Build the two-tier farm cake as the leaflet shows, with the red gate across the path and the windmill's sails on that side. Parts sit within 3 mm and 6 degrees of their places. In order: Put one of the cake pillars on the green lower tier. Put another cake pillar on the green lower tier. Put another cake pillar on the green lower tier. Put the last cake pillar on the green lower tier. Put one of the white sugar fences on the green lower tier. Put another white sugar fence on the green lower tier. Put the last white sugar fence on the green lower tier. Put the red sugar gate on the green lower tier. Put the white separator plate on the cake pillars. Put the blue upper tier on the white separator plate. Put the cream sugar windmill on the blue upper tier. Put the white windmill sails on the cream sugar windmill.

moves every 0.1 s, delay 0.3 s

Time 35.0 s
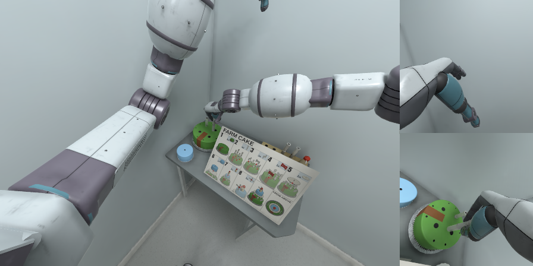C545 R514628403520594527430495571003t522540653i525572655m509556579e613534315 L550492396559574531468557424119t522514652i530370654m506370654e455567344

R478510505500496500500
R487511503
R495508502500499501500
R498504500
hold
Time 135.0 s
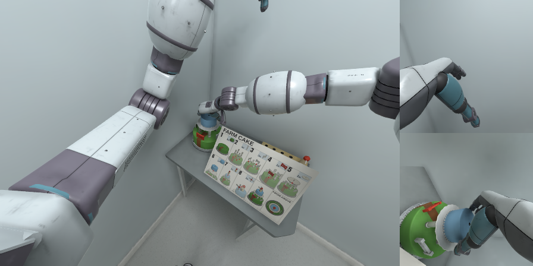C545 R512626407518586548407499538078t521491653i521624654m509554588e614532315 L550492396559574531468557424119t522514652i530370654m506370654e455568344

Ri500505498
Ri500502499
Ri500501500
hold
hold
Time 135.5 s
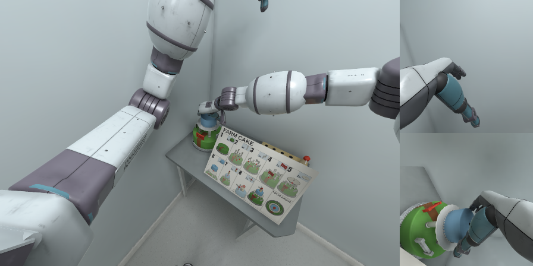C545 R512626407519586548407499538079t521490653i521626654m509554593e614532315 L550492396559574531468557424119t522514652i530370654m506370654e455568344

Ri500499500
R500499500
R501490499e499488500
R503479498499501500500e501479497
R511470496e507473491
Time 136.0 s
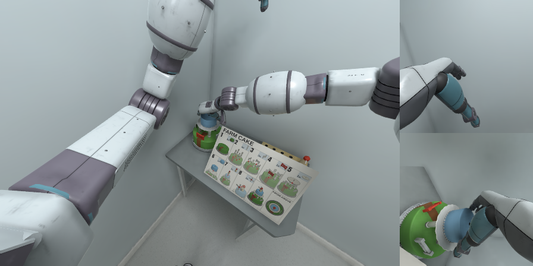C545 R512626407519586548407499538079t521490653i521626654m509554593e614532315 L550492396559574531468557424119t522514652i530370654m506370654e455568344

R521467492498501499500
R533471486497502499500
R543477483497504499500t500502500i500495501
R549485481497507499500t500506500i500492501e533486470
R551490481497510499500t500508500i500490500e532491470
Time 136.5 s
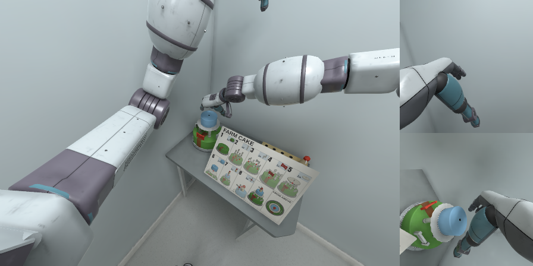C545 R518613405520586546408500539079t521490653i521626654m509554593e617522311 L550492396559574531468557424119t522514652i530370654m506370654e456567344

R551495481498511499500t500510500i500490500e532496469
R551499480498512499500t500510500i500490500e531501468
R550500480499512499500t500510500i500490500e530503467
R550501480499512500500t500511500i500490500e529505466
R551504480499511500500t500511500i500490500e528508466
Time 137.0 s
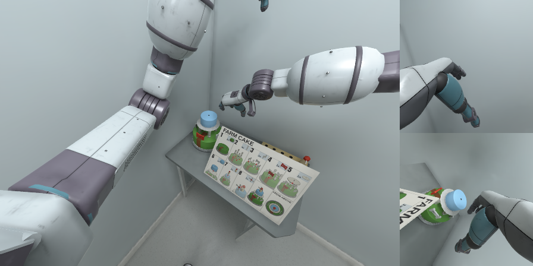C545 R547607393528588538416503554059t522503653i522610655m509554593e637515292 L550492396559574531468557424119t522514652i530370654m506370654e455568344

R552504481499511499500t500511500i500489500e527508464
R551504481500511499500t500510500i500495500e525509463
R550505480501511499500t500509500i500495500e524510462
R550508479501510499500t500499500i500498500e523512461
R550508480501510499500t500501500i500494500m500500497e523520459
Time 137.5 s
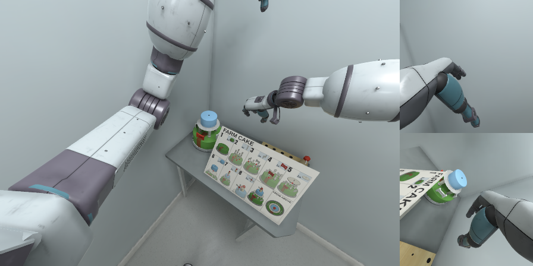C545 R572608383535588532428504569036t521518653i522595655m509554593e649519277 L550492396559574531468557424119t522514652i530370654m506370654e455568344

R551507481502510499500i500498500m500500501e522525456
R551510480502510499500t500501500m500500501
R551511480502509499500t500505499i500496499m500500499
R550511481502509499500t500503500i500499500m500500501
R549514480502509499500t500503500i500498500m499500500
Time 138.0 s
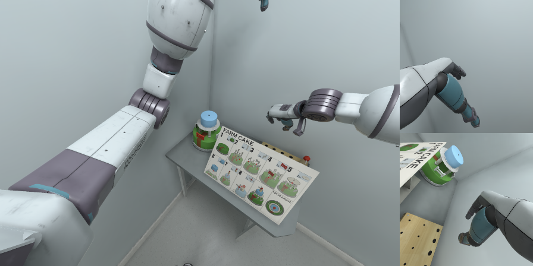C545 R602613371542587527443502582030t521522653i522591655m509554593e664530251 L550492396559574531468557424119t522514652i530370654m506370654e455568344

R548516480503508499500t500500501i500502500m500500501
R547520481503508498500e507512464
R547523482503508498500t500499500e505510468
R543528484503506498500e503511475
R537534485502505499500
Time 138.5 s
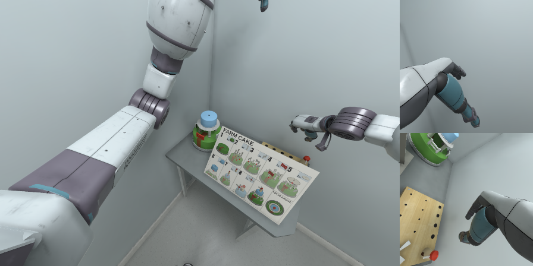C545 R628620361547585524457498590026t521525654i522590654m509554592e669539230 L550492396559574531468557424119t522514652i530370654m506370654e455568344

R527536489502502499500
R518533493
R510528496
R504522498
R500513500
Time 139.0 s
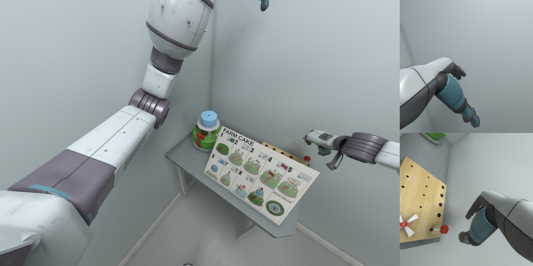C545 R646637354550583524463495593027t521525653i522590654m509554593e670543221 L550491396559574531468557424119t522514652i530370654m506370654e455567344

R499506500
hold
hold
hold
R500509500
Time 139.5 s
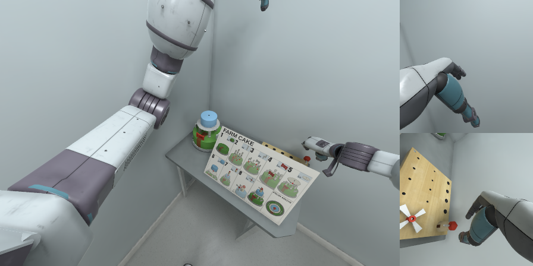C545 R647643353550583524463495593027t521525653i522590654m509554593e670545223 L550492396559574531468557424119t522514652i530370654m506370654e456567344

R500518501
R500524501
R499524501t500502500
R499521500t500506500i500496501
R500515500t500509500i501493501
R500507500t500511500i501490500
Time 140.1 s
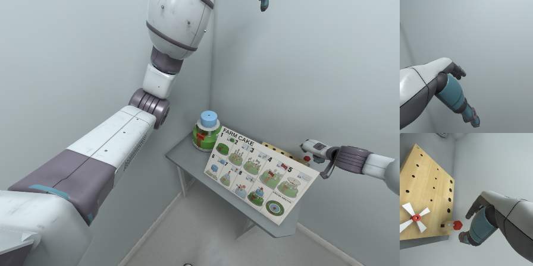C545 R647649353550583524463496593027t521525653i522590654m509554593e669546226 L550492396559574531468557424119t522514652i530370654m506370654e456567344

Rt500509500
Rt500498500i501494500
Rt500500499i500497499
Rt501506498i501493498m500500498
Rt501513497i501491497m500499496
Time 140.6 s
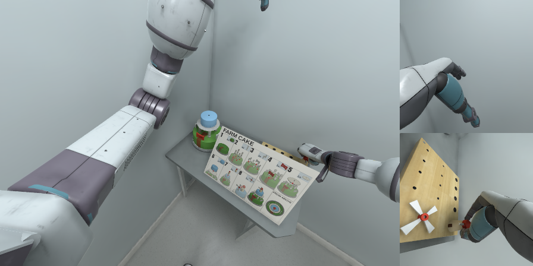C545 R647656354550583524463496593012t521536654i523582655m509554593e669548229 L550492396559574531468557424119t522514652i530370654m506370654e455567344

Rt501513497i502490498
Rm500500496
Rm500500496
R500495500m500500496
R500490500i501489497m500500496
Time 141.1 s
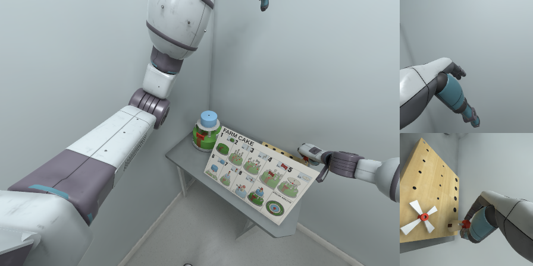C545 R647656353550583524463495593010t522536653i524580655m509553589e669548229 L550492396559574531468557424119t522514652i530370654m506370654e455567344

R500484500
R499480500m500500496
R499473500
R497468501
R492461505m500501498
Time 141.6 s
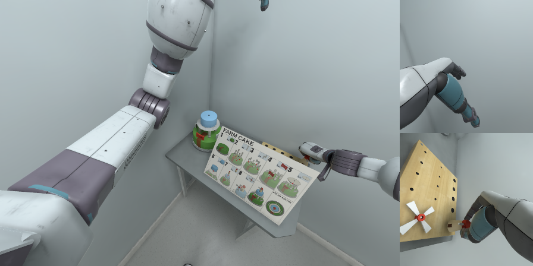C545 R646651353550583524463495593010t522536653i524580655m509554583e669546226 L550492396559574531468557424119t522514652i530370654m506370654e455567344

R486456508499500500500
R477454512
R470457516498500501500e498488518
R465463519e497486527
R461467521498500501500e495485534
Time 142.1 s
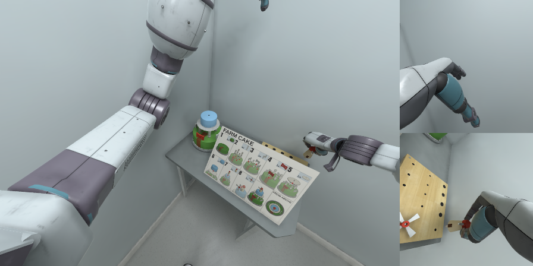C545 R642631356550583524462496593011t522536653i524580655m509555579e670543223 L550492396559574531468557424119t522514652i530370654m506370654e455567344

R457473521
R455473523499500501500
R453478522
R452481522498500501500e486484546
R451483522e483483547
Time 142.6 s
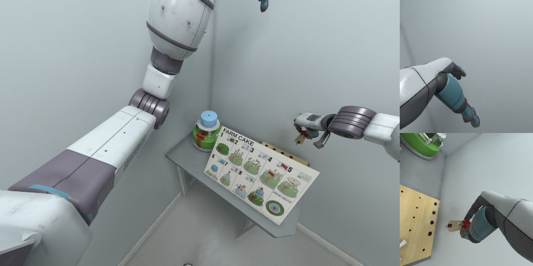C545 R624615365549584522462498593011t522536653i524580655m509555579e668537236 L550492396559574531468557424119t522514652i530370654m506370654e455568344

R451484522e481484546
R451487521e479487546
R450488522e476488547
R450488522e474489545
R449489521e471490544
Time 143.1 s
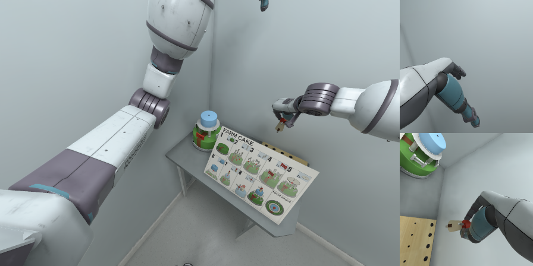C545 R599605377548586520462499593011t522536653i524580655m509555579e660530260 L550492396559574531468557424119t522514652i530370654m506370654e455567344

R449490520e469491543
R448491519e467491542
R448493519e465493540
R448493519e463494538
R448494519502500500500e461494537
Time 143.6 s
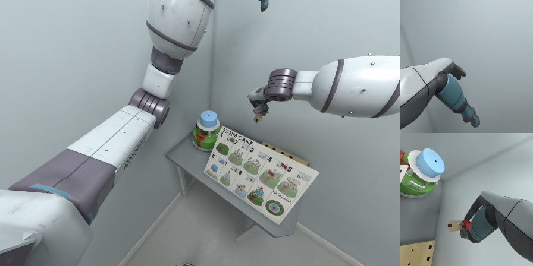C545 R572599388548586520463499593011t522536653i524580655m509555579e645524285 L550492396559574531468557424119t522514652i530370654m506370654e455567344

R448496517e460497536
R448496517502500499500e458498534
R447495518e456498531
R448498517502500499500e455499529
R450501514502500499500e456502527
